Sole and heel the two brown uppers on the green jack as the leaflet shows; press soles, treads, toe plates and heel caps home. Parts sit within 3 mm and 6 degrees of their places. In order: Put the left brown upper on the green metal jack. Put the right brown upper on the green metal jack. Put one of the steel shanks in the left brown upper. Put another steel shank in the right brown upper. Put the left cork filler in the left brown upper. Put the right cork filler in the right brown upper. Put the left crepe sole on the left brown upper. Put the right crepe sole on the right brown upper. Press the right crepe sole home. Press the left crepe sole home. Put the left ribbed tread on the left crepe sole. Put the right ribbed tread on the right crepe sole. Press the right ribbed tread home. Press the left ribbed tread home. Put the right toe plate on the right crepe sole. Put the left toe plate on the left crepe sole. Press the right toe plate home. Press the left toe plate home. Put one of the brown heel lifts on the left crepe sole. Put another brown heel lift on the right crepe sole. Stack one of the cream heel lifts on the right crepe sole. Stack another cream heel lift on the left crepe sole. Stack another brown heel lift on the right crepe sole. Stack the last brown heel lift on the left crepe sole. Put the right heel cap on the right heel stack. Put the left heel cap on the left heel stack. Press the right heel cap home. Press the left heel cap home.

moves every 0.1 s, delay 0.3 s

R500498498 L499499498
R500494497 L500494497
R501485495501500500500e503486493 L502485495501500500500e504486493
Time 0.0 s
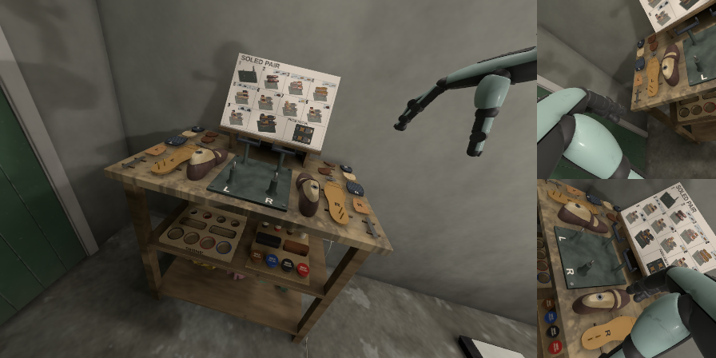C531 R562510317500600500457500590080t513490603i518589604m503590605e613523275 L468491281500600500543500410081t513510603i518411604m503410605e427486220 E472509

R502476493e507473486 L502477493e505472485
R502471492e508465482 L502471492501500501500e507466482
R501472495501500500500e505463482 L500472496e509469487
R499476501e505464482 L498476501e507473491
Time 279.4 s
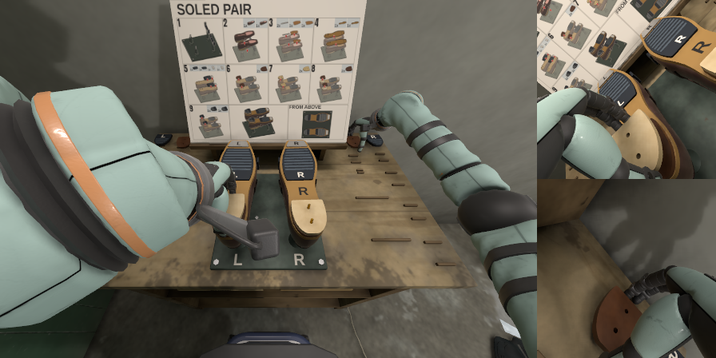C550 R575604380499600500489500599072t513498604i518580605m504586605e591569285 L480563287501600500499500400055t514495605i518428606m504428605e407504278 E500533

R498498500501506499500
R498498499501505499500
hold
hold
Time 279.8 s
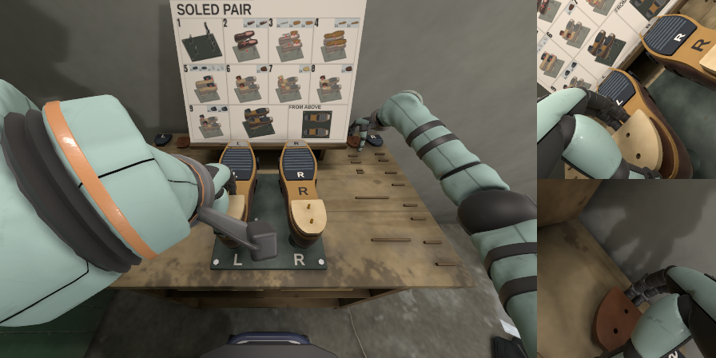C550 R574604380500600500492500600068t513499604i518580605m504580605e591569285 L480563287501600500499500400055t514495605i518428606m504428605e407505278 E500533

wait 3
L499499499
hold
hold
Rt500504500i500496500m500497500 L499502499
Rt500506500i500493500m500495500 L499506499
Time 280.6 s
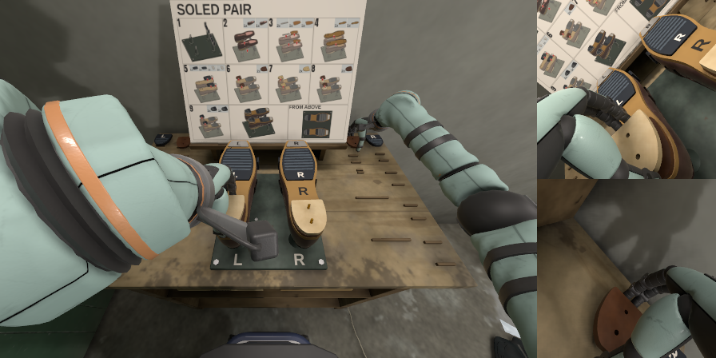C550 R574604380500600500495500600068t513499604i518580605m504580605e591569285 L480563287501600500499500400055t513495605i518428606m504428605e407505278 E500533

Rm500495500 L499507499
Rt500506500i500493500m500495500 L499505499
Rt500501500i500498500m500495500 L499502499
Rm500495500
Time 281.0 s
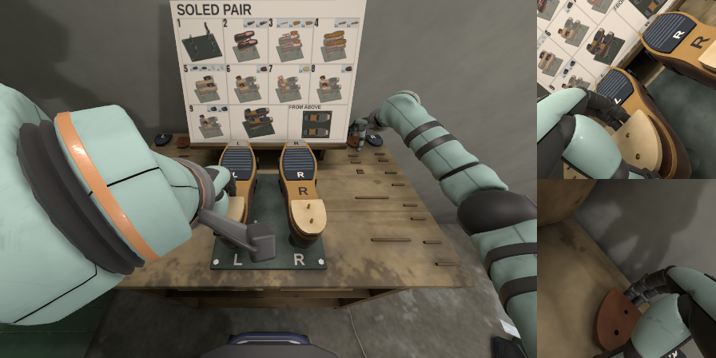C550 R574604380500600500495500600063t513502604i518577605m504578605e591569285 L480565287501600500499500400055t513495605i518428606m504428605e408506279 E500533

Rt500505501i500497501m500499500
Rt500511500i500493500
R499496499t500517500i500490500m500498500 Lt501489500i499506500m500504499
R499492499m500496499 Lt500496500i500502500m500501500
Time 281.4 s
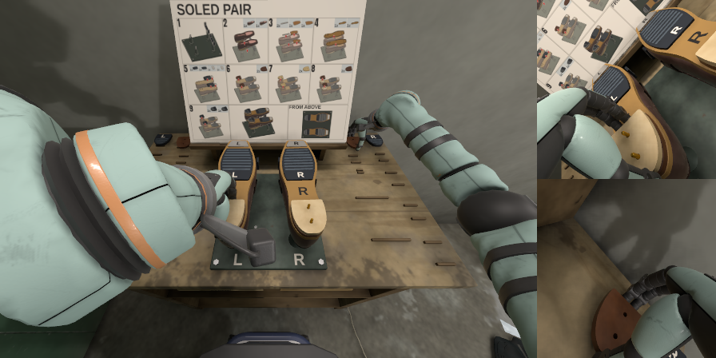C550 R574604380500600500495500600057t513503604i518573605m504573605e591569285 L480566287501600500499500400055t513496605i518428606m504428605e408506279 E500533

R499486498t501515499 L500499498t500501500i500499500m500499500
R499481496m500495499 Lt500501500i500499500m500499500
R499478492 L499499499t500502500i500498500m500498500
R497476483i499490500 Lt500502500i500498500m500497500
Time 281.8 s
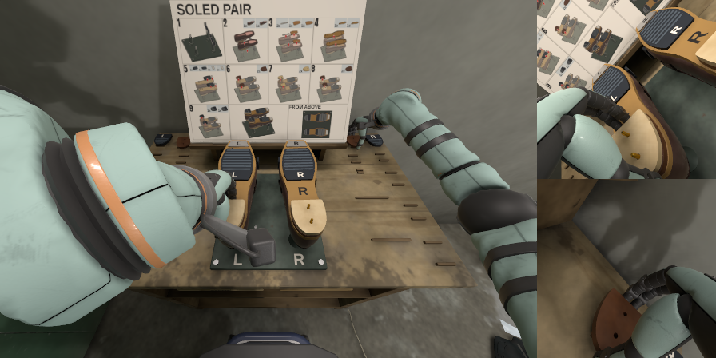C550 R574602380500600500495500600055t512505605i518572605m504574605e591568285 L480566287501600500499500400056t513496605i518428606m504427605e408506279 E500533

R495474474 L499497499t500505500i500495500m500494500
R493474467 L500490498t499504500i500495500
R491475463499501500500 L499482500t499502500
R490478461 L491479509
